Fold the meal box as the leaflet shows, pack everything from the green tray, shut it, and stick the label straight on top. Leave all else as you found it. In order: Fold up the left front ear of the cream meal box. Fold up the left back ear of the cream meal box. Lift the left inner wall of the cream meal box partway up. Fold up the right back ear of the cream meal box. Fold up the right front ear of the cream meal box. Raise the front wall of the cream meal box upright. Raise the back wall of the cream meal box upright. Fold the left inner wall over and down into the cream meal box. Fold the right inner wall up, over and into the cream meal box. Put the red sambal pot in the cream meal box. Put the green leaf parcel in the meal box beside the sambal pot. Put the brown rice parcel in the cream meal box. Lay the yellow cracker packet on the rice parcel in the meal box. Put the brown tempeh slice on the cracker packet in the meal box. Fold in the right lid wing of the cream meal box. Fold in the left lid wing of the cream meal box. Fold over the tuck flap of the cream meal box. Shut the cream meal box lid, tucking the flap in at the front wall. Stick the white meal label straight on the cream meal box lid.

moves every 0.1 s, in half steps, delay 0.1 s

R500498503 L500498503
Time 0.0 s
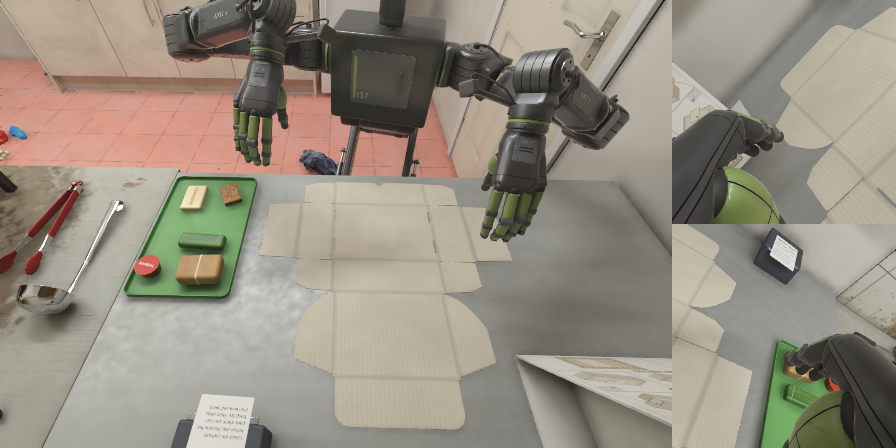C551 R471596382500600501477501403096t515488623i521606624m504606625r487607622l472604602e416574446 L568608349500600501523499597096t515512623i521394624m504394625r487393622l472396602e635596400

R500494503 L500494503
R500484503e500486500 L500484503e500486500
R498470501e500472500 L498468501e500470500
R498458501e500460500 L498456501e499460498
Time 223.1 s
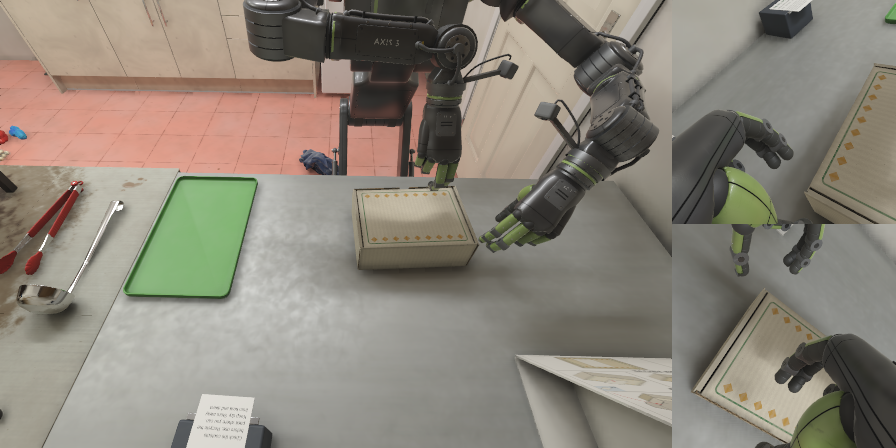C551 R551607380499595530504530405054t515512625i524581625m506581625r490540566l479539559e474548400 L574614344472594519558501581054t515488625i524419625m507419625r490460566l478461559e639574419

hold
hold
R498496501 L500494503500500500500
L500494503
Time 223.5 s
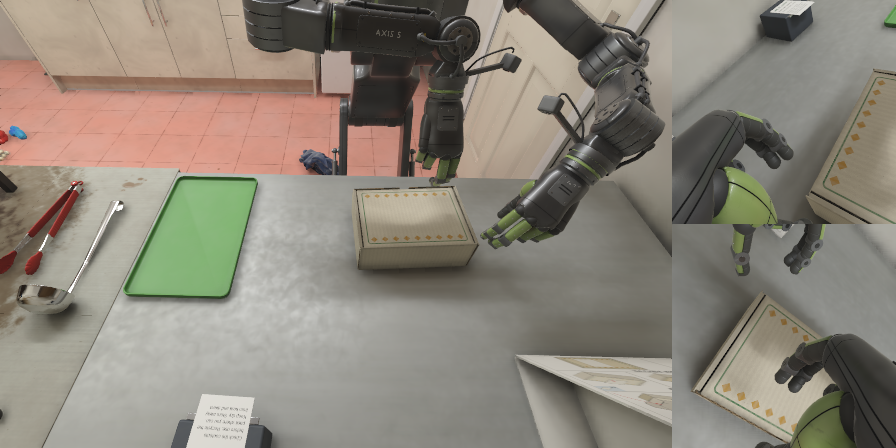C551 R551607380499595530504530405054t515512625i524581625m506581625r490540566l479539559e474547400 L573613344472594520558500581054t515488625i524419625m507419625r490460566l478461559e639573419

hold
B506498506
B517495517
B530492530
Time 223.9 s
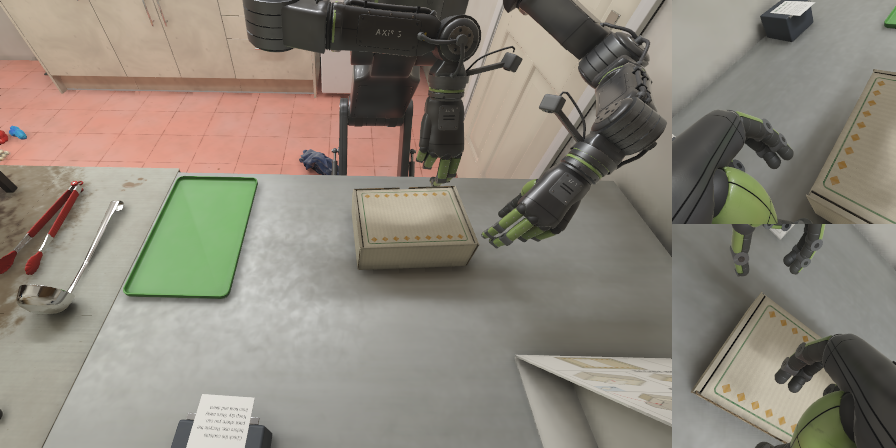C551 R552606380499595530504530405054t515512625i524581625m506581625r490540566l479539559e474547399 L574613344472594519558500582054t515488625i524419625m507419625r490460566l478461559e639573419

B538491537
B539491538
B533492532
B521494521
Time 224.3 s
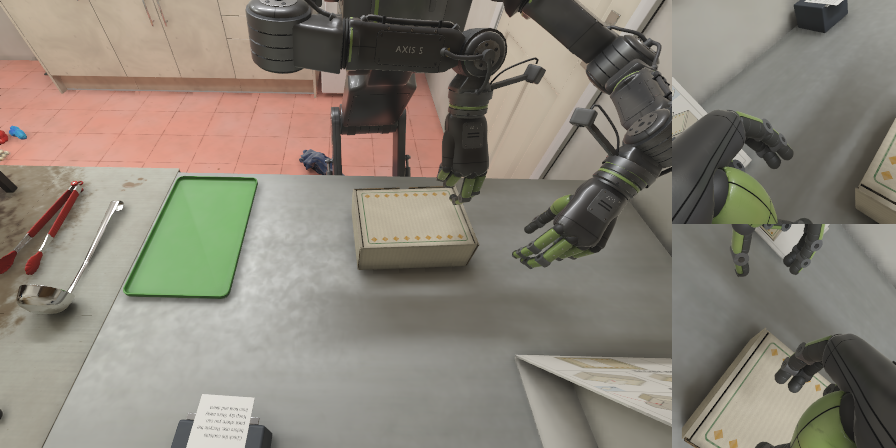C551 R560607363495595530515530406054t515512625i524581625m506581625r490540566l479539559e482547374 L587614331470594517548500588054t515488625i524419625m507419625r490460566l478461559e643573414

hold
hold
hold
hold
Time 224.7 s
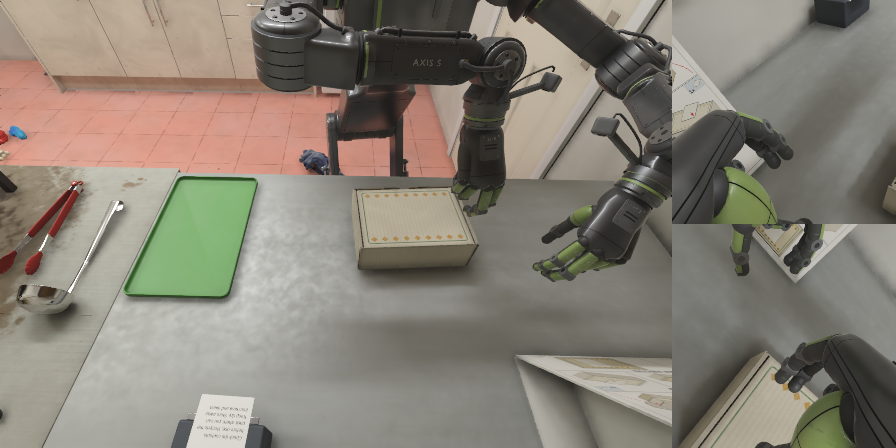C551 R562606363495596529517530406054t515512625i524581625m506582625r490540566l479539559e483547371 L589612331470594515546501589054t515488625i524419625m507419625r490460566l478461559e644573414

hold
hold
hold
hold
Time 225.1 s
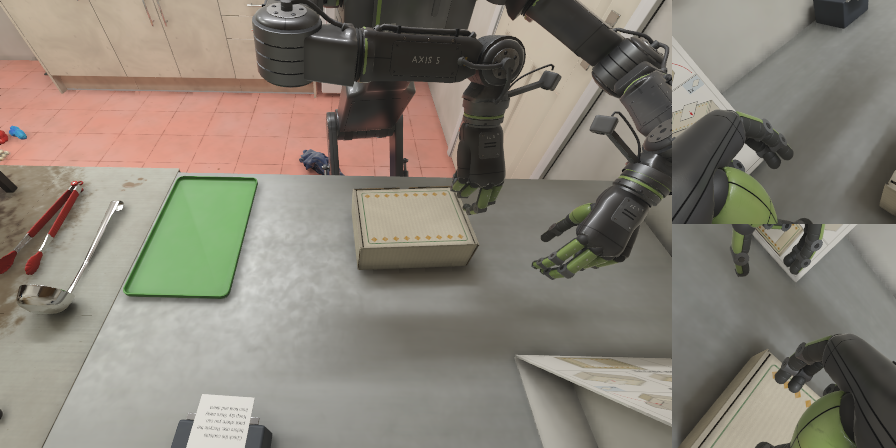C551 R563607362495595530517530406054t515512625i524581625m506582625r490540566l479539559e483547371 L590613329470594516546500589054t515488625i524419625m507419625r490460566l478461559e643573413

hold
hold
R459498473489502499500t500508500i500492500m500492500
R420498445479504499500t500512500i500488500m500488500
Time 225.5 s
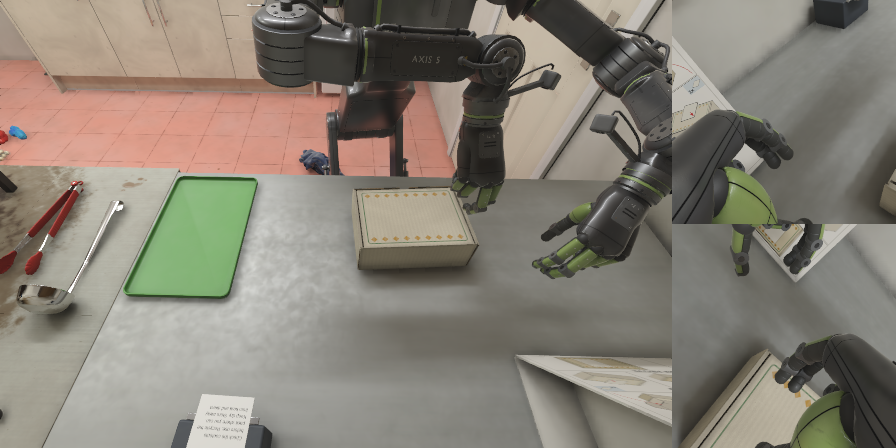C551 R562606362495596529517529406054t515512625i524581625m506581625r490540566l479539559e480547371 L590613330470594515546500589054t515488625i524419625m507419625r490460566l478461559e643573414

R400498435475506497500t500512500i500488500m500488500
R403498439475504497500t500501500i500499500m501500500e413494514
R405498439474504499500t500508498i500496499m500497499r500500499l500500499
R408498439474504499500t500504500i500496500m500496500r500501500l501500500
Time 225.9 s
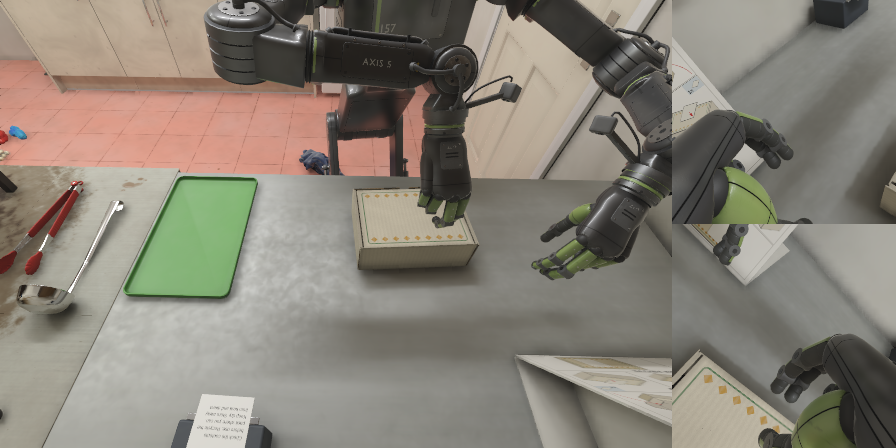C551 R544607348497599513514513402032t515523625i524570625m506570625r490540566l479539559e464546373 L589613330470594516546500589054t515488625i524419625m507419625r490460566l478461559e643573413

R408500439473504498500t500508498i500495499m500495499r500500499
R407500438473506498500t501517495i499491498m500491497r500501498l500501498e426506532
R407500438476506498500t500503500i500499500m500499500r500500501l500500501e434504533
R407498438476504498500t501508498i499496499m500496499r500500499l500500499e437508536
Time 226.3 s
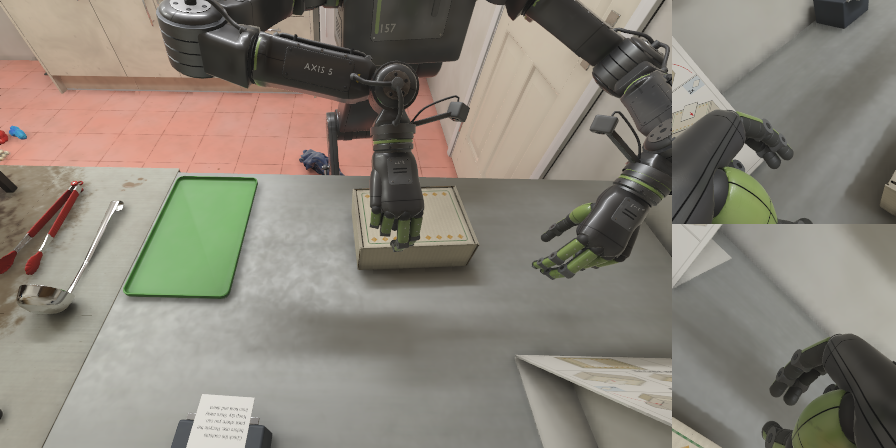C551 R525607333499600493511493401017t516533622i523564624m506565624r490540565l479539559e447547379 L590613330470594516546500589054t515488625i524419625m507419625r490460566l478461559e643573414

R405500439473504498500t499490503i501504501m500503502r500500502l500500501e441514538
R407500438473504498500r500500501e448516537
R407500438473506498500l500500501e452514536
R407498438473506498500
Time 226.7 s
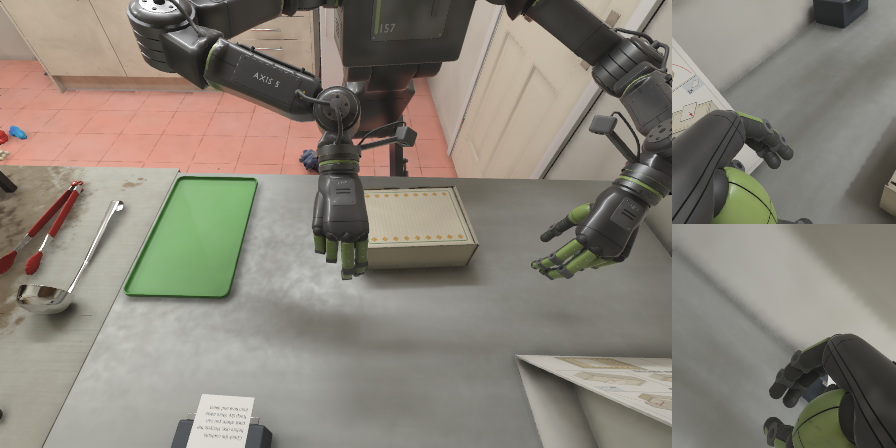C551 R502607316500596472507472404021t515529624i524565625m506565625r490540566l478539559e431550389 L589613330470594516546500589054t515488625i524419625m507419625r490460566l478461559e643573414

R410502438473504498500
R410498438473504498500
R407500438473506498500e480520523
R409500437473506498500e490516513
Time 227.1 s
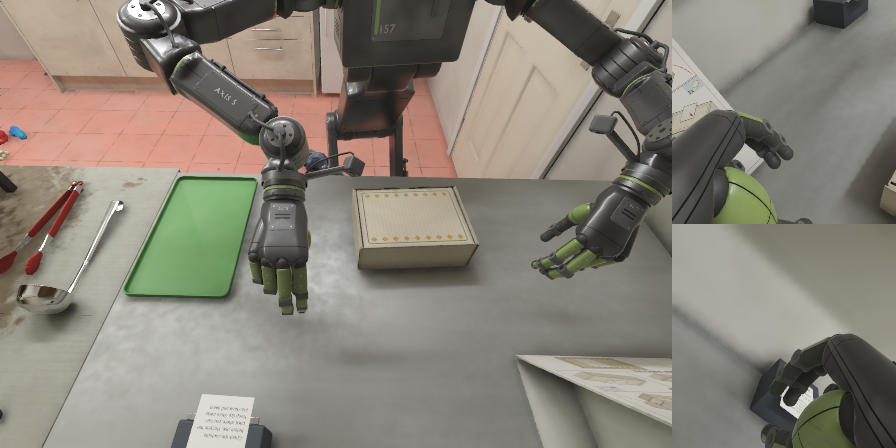C551 R485607303500590456503456410023t515528624i524566625m506566625r490540566l478539559e426553395 L589613330470594516546500589054t515488625i524419625m507419625r490460566l478461559e643573413

R411500437473504498500e496524508
R416500443476504498500
R447498467
R483498491494502499500
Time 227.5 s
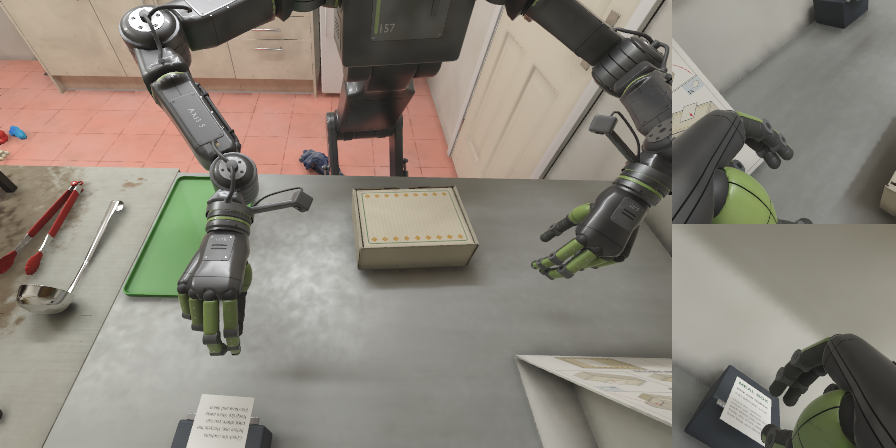C551 R464608288500580440499440420023t515528624i524566625m506566625r490540566l478539559e424559398 L589613330470594516546500589054t515488625i524419625m507419625r490460566l478461559e643573413

hold
R504496502498500501500
hold
R501500502497500500500t500501500i500501500
